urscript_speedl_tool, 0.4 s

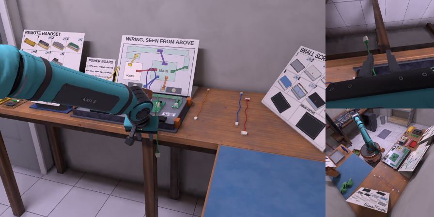R -68 531 853, 7 85 52, -99 -1 15, 33. Base. Camera 1347, 0 44 90, 100 1 0

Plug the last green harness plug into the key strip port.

speedl(in_tool([0.054, -0.094, 0.073, -0.32, -0.38, -0.41]), a=5)
rq_move(179)
set_base([0.000, 0.000, 0.000])
